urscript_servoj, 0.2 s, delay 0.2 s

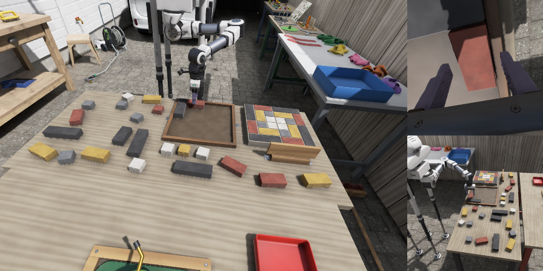R joints -89 98 96 126 88 80 54, 587 174 857, 1 -1 -100, -100 0 -1, 64. Torso joints 615. Base. Camera 1476 270 1405, -74 -3 -68, -9 99 6
servoj([-1.5614, 1.7047, 1.6827, 2.2064, 1.5294, 1.3907, 0.9398])
rq_move(107)
set_torso([0.615])
set_base([0.000, 0.000, 0.0000])

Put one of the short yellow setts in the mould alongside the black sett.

servoj([-1.4383, 1.7307, 1.6166, 2.2938, 1.4767, 1.4276, 0.6784])
set_torso([0.616])
set_base([0.000, 0.000, -0.0001])
